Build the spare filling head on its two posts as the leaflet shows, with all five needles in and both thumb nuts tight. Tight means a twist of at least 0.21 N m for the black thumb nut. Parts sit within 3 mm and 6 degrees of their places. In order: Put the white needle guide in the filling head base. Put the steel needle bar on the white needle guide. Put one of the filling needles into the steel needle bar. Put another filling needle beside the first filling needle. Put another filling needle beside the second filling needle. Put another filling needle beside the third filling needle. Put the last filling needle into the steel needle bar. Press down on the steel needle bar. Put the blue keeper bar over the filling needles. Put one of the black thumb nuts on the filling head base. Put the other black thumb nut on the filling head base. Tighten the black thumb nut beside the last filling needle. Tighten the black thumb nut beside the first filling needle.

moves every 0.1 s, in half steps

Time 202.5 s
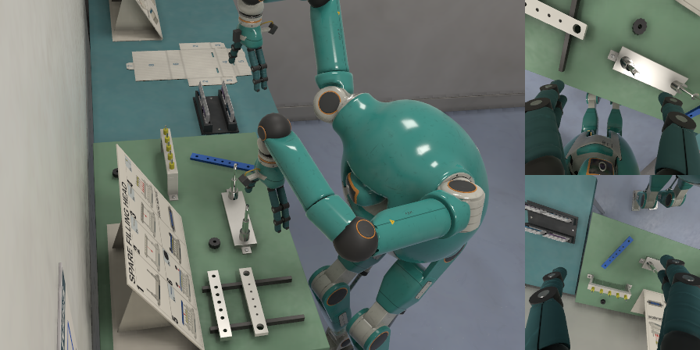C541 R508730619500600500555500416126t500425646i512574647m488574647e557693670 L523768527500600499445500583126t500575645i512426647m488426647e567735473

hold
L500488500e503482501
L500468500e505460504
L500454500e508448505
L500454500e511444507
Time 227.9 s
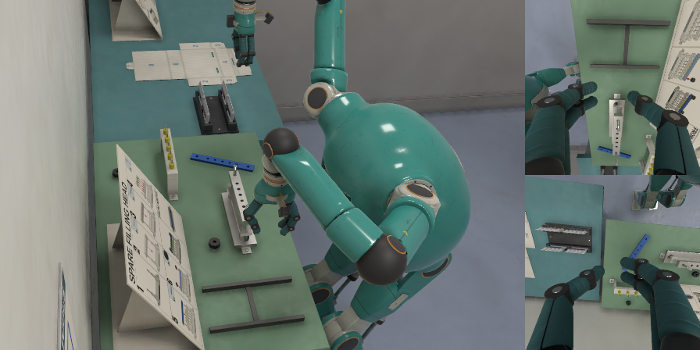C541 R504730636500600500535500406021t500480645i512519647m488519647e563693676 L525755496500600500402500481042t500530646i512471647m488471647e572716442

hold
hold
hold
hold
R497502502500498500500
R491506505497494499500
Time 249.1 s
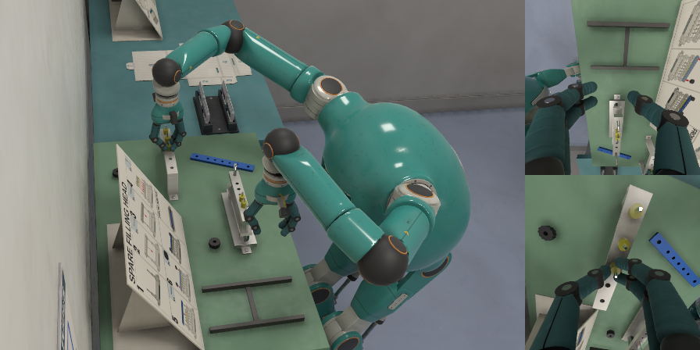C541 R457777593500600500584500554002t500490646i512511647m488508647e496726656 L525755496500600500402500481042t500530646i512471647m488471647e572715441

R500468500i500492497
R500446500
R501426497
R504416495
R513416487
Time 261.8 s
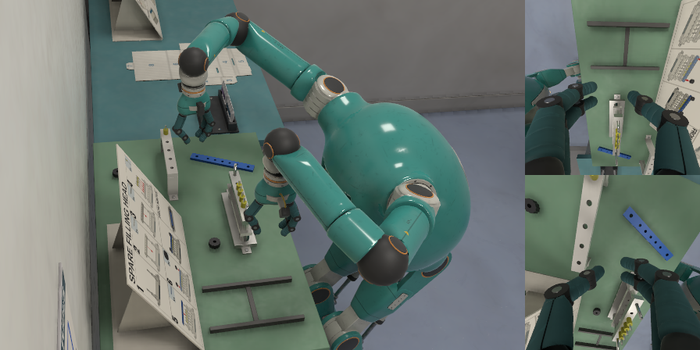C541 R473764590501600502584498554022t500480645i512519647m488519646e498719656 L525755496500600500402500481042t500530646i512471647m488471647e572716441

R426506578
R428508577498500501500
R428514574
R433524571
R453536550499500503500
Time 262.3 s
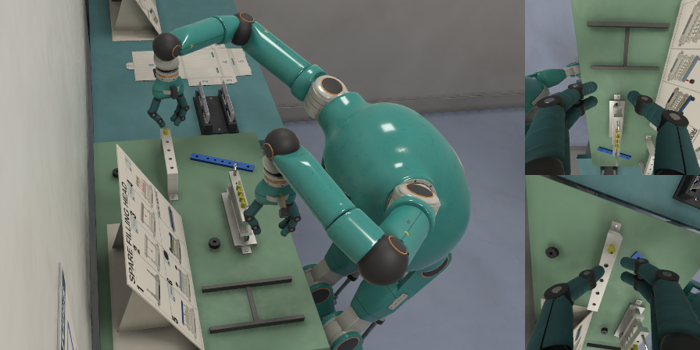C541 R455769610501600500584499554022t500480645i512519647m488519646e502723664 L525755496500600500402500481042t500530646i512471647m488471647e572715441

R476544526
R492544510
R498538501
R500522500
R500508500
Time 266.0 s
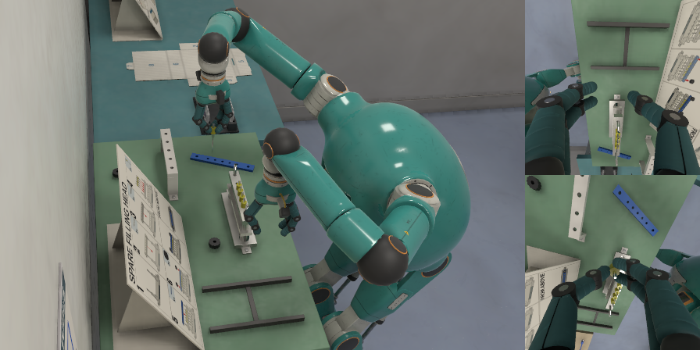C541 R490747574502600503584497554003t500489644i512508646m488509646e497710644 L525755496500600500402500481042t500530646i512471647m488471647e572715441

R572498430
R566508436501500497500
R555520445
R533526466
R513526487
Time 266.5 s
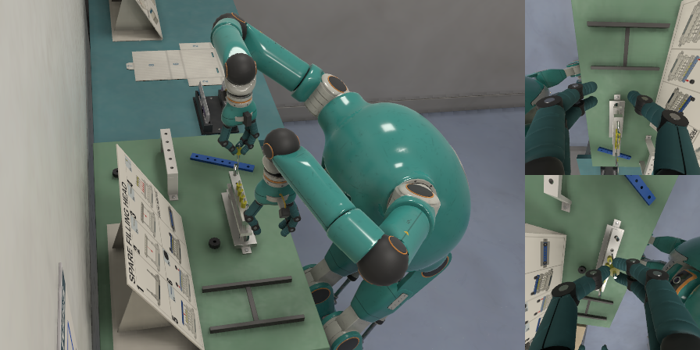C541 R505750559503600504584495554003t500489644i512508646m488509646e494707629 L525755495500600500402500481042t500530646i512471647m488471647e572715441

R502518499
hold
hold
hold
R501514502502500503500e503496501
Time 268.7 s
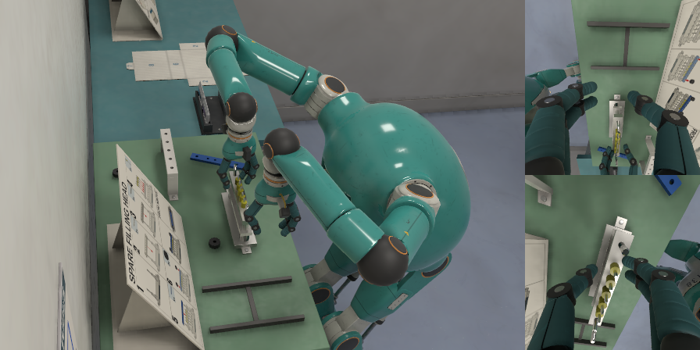C541 R506774559501600506585496553058t500460652i512534653m488535653e490716629 L525755496500600500402500481042t500530646i512471647m488471647e572716441

Rt500469494m500529497
Rt500482495i500521494m500520495
Rt500490496
Rt500494498m500509497
R500486500t500510499i500493499m500494498
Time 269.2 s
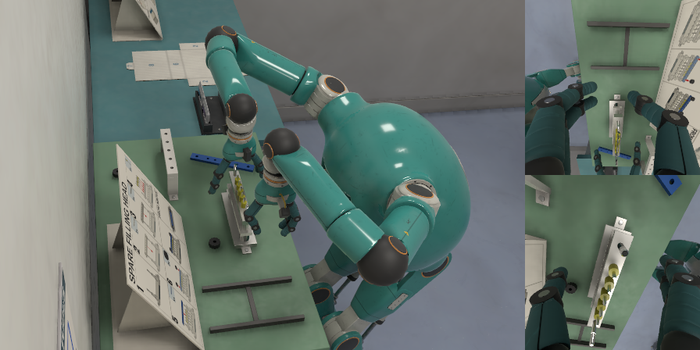C541 R506775559501600506585496553126t500426646i512573647m488573647e490716629 L525755496500600500402500481042t500530646i512471647m488471647e572716441

R500464500i500489500m500489499e510478501
R497454511500492500500t500511499i500489499m500490499
R493460530500478500500t500508499i500489499m500490499
R486480553497468499500t500507500i500489500m500489500
R481502573497464499500t500506500i500488500m500488500
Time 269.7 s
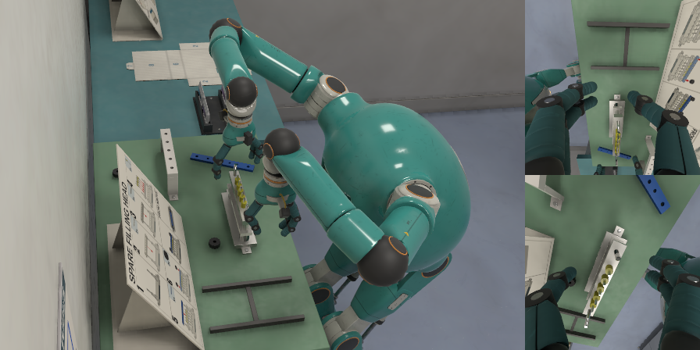C541 R504766565500600505576497565099t500441646i512557646m488557646e492714636 L525755495500600500402500481042t500530646i512471647m488471647e572716441

R478518586497462499500t500506500i500487500m500488500
R475526593497462499500t500506500i500488497m500488496
R475532597497462499500t500507500i500488492m500488492e546524606
R475534597498462501500t500508500i500487485m500487485
R477536592498462501500t500509498i500488487m500488488
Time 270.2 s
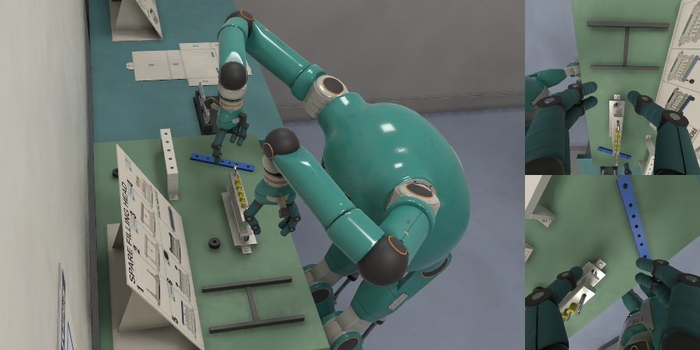C541 R498773590499600502549499587069t500450646i512537639m488537639e503721664 L525755496500600500402500481042t500530646i512471647m488471647e572716441

R478542586499462498500t500509494i500490492m500489492
R483546572499464498500t500509490i500497497m500497497
R488548550498470501500t500510487i500497499m500497499
R493544528500478500500t500511489i500496500m500497500
R497538511t500510493i500496500m500497500
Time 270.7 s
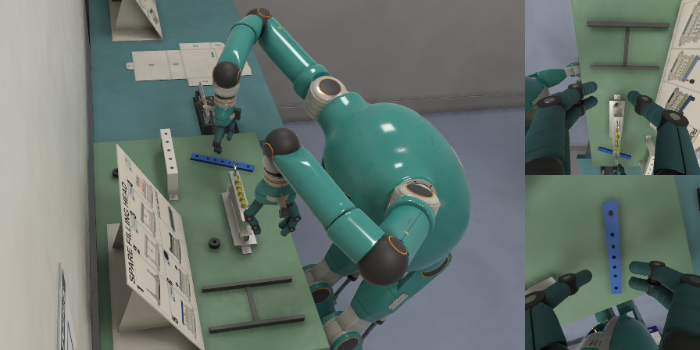C541 R494785607500600500522500598044t500466632i512528631m488528631e515725678 L525755496500600500402500481042t500530646i512471647m488471647e572716441

R499528503500498500500t500508497
Rt500496504i500498499m500498499
R500502500t500494502i500500499m500499500
Rt500502499
Ri500501500
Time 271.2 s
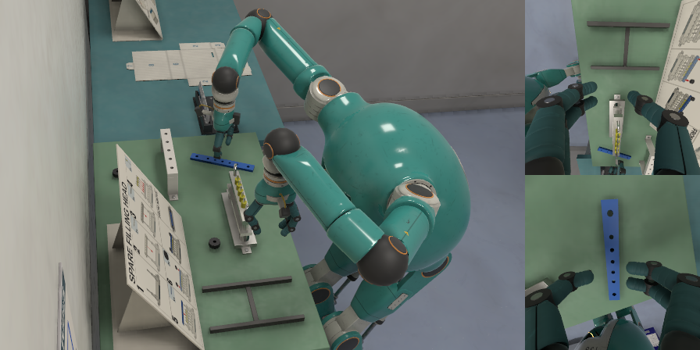C541 R494789607500600500521500598040t500468632i512525630m488525631e515726679 L525755496500600500402500481042t500530646i512471647m488471647e572716441

hold
R500504500
R500522500
R503538501
R503544501
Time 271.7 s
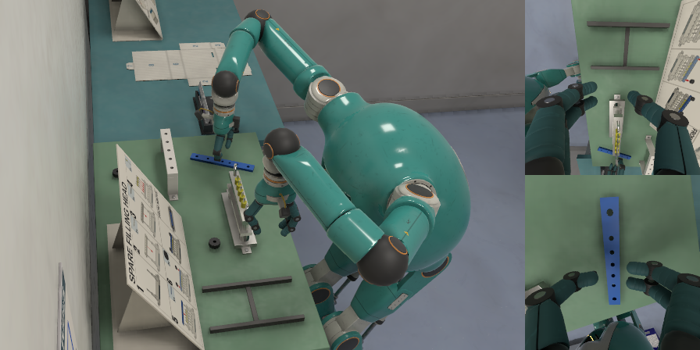C541 R494793607500600500521500598034t500473629i512525630m488525631e515727678 L525755496500600500402500481042t500530646i512471647m488471647e572716441

R500540500
R500534500
R500528500
R500516500
R500506500
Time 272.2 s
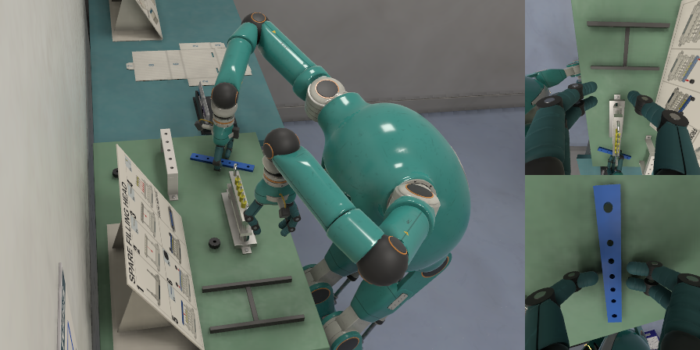C541 R494802607500600500521500598034t500474629i512525630m488525631e513729678 L525755496500600500402500481042t500530646i512471647m488471647e572716441

hold
hold
Rt500504500i500495500m500495499
hold
Rm500495500
Rt500503500i500495500m500495500
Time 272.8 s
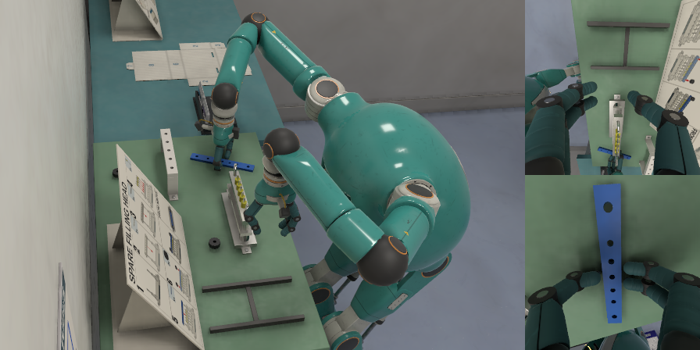C541 R494802607500600500521500598027t500477629i512521630m488521630e513729678 L525755496500600500402500481042t500530646i512471647m488471647e572716441

Ri500496500m500495500
Rt500503500i500496500m500495500
Rt500503500i500495500m500495500
Rt500504500m500495500
Rt500499500i500500501m500499500
Rt500503498i500499499m500498498
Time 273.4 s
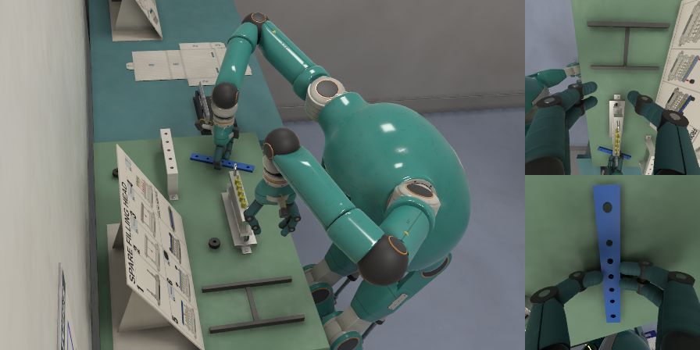C541 R494802607500600500521500598019t500479630i512516631m488516631e513729678 L525755496500600500402500481042t500530646i512471647m488471647e572716441

R500500500i500498499
R500494500t500504498i500497498m500496498
R500486500i500497499
R500480500t500504498
R500472500500504500500t500505498i500497499m500496499
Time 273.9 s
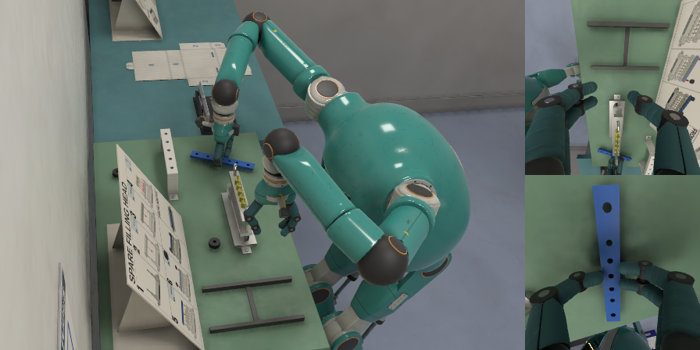C541 R494798607500600500521500598018t500480629i512515630m488515630e514728678 L525755496500600500402500481042t500530646i512471647m488471647e572716441

R500450500500510500500i500496499m500495499
R501428497500518500500t500506497i500496498m500495498
R500418493500528500500t500507497i500495497m500494497
R500416484500534500500e492482486
R503422470502536499500t500508496i500494497m500493497e476480472
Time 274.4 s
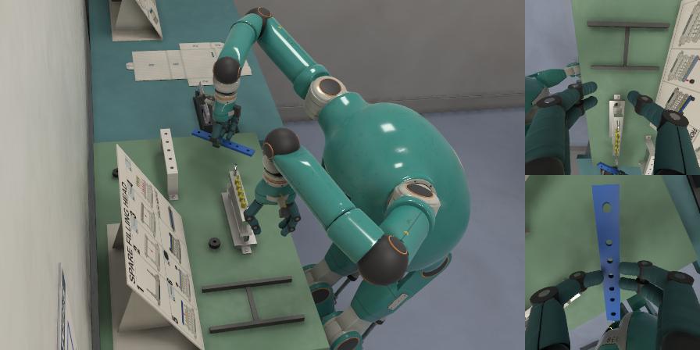C541 R494778605499600500543501590017t500480630i512515630m488515631e515725678 L525755496500600500402500481042t500530646i512471647m488471647e572716441

R505434455502536499500e464480461
R506446440500536500500
R507456430500536500500
R508464418499536498500t500509495i500493497m500492496
R510470409500536500500
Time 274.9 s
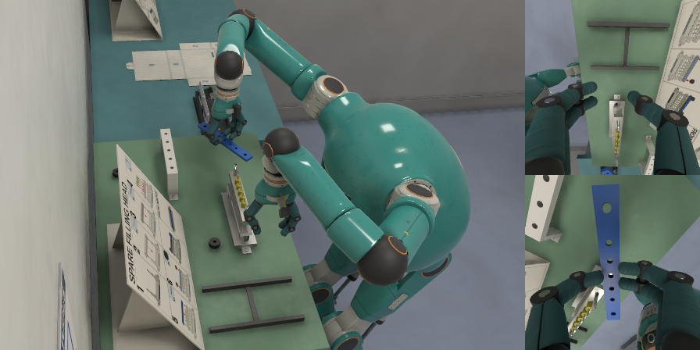C541 R496766587500600500571500571017t500480630i512515631m488515631e502720662 L525755496500600500402500481042t500530646i512471647m488471647e572716441

R510474405500536500500
R511476404500536500500e466470406
R511478404498536501500
R510480405498536501500
R508486410500536500500
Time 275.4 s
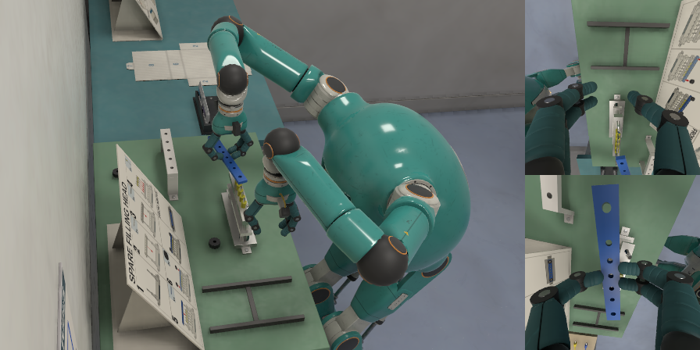C541 R499760561499600501590500544017t500480630i512515631m488515631e493713636 L525755496500600500402500481042t500530646i512471647m488471647e572716441

R509494419500536500500
R507508435498532501500
R505518455498526501500
R502524480498516501500
R501522494
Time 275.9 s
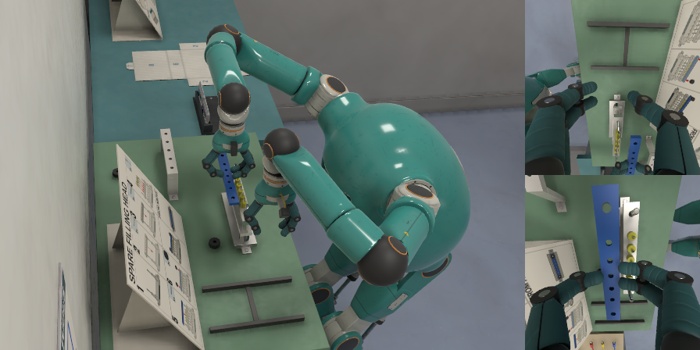C541 R500763548499600501598501522017t500480630i512515631m488515631e491711621 L525755496500600500402500481042t500530646i512471647m488471647e572716441

R500514500
R500504500
hold
hold
R517502504497500499500e503494505
R535506507e504492510
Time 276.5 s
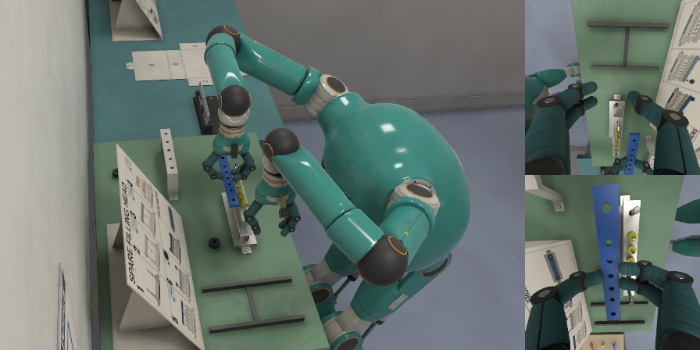C541 R501765548499600500598501522017t500480630i512515631m488515631e491712622 L525755496500600500402500481042t500530646i512471647m488471647e572716441

R543510509497500499500e504492510
R540514508496500500500
R525518506
R508520502
R500520500
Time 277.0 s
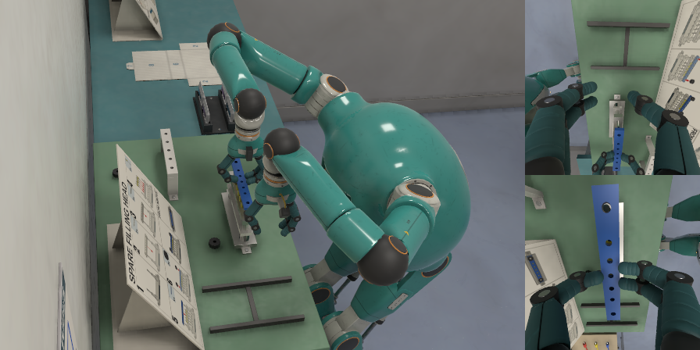C541 R509769550498600497598502522017t500480630i512515631m488515631e491711624 L525755496500600500402500481042t500530646i512471647m488471647e572715441

R500520500
R501514502
R503508501
R499504498500498500500
hold
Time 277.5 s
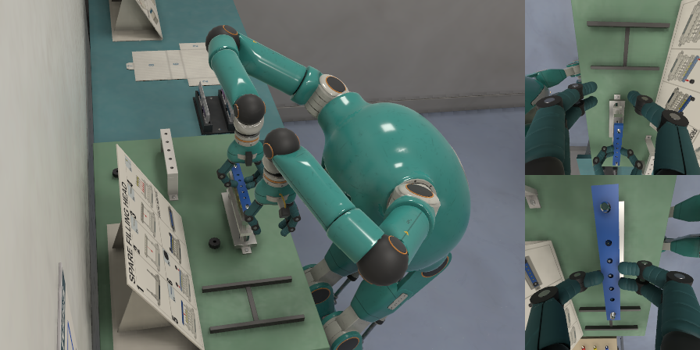C541 R509772550499600497597502522017t500480630i512515631m488515631e490713623 L525755496500600500402500481042t500530646i512471647m488471647e572715441

hold
R503500501
R501500502
R498500501500502500500
R499500503
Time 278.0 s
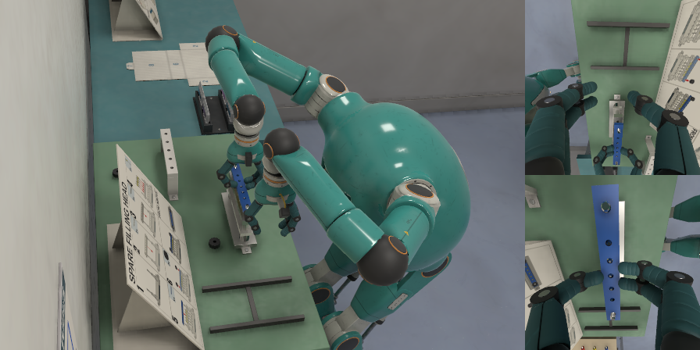C541 R509772550499600498598502522017t500480630i512515631m488515631e490713623 L525755496500600500402500481042t500530646i512471647m488471647e572715441

R503500501
R502502499
R499502498
R499504498
R500506500
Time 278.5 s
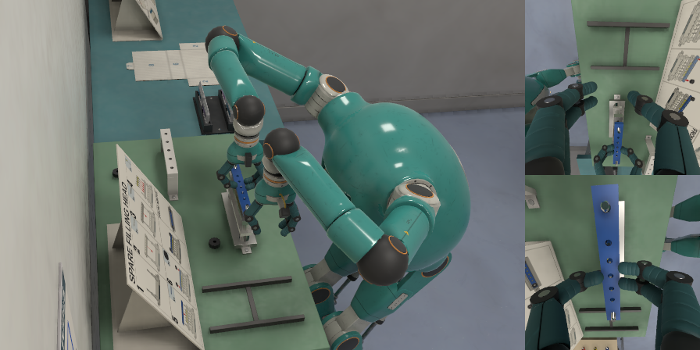C541 R509773550499600498598502522017t500480630i512515631m488515631e490714623 L525755496500600500402500481042t500530646i512471647m488471647e572715441

hold
hold
Rt500509495i500494497m500493497
Rt500503503i500501504m500500504
Rt500485514i500520515m500520515
Rt500459518i500545518m500545518
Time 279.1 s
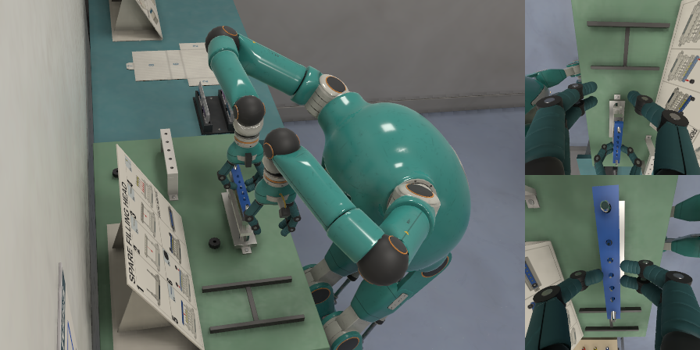C541 R509773550499600498598502522032t500475639i512524640m488523641e490714623 L525755496500600500402500481042t500530646i512471647m488471647e572715441

Rt500448512i500555511m500555511
Rt500462503m500541501
Rt500479497m500521497
Rt500491498i500508498m500508498
hold
